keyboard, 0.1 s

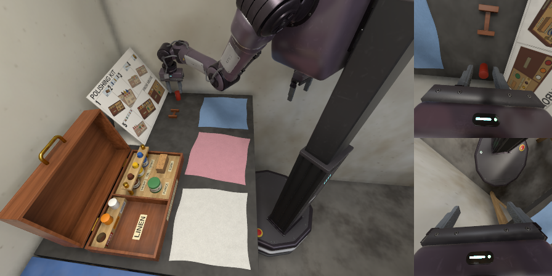R 399 575 787, 0 100 0, -80 0 -60, 110. L -196 602 894, 2 100 9, -99 1 12, 45. Base. Camera 1508, -4 74 67, 100 5 0

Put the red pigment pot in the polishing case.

L> f1 w9
